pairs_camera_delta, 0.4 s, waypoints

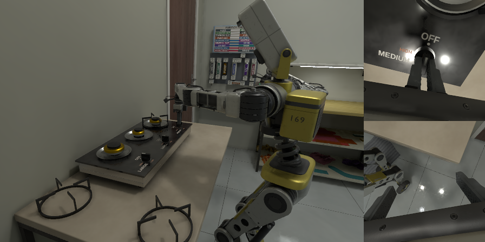R 470 -134 1308, -47 87 17, -23 -31 92, 110. L -15 5 1232, -3 95 32, 26 -30 92, 11. Base. Camera 517, 2 -95 -32

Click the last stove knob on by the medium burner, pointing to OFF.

R: position x=+0 y=+0 z=+0 grip=+1 | L: position x=+0 y=+9 z=+3 grip=-10 | base forward=+0 left=+0 turn_left=+0.0
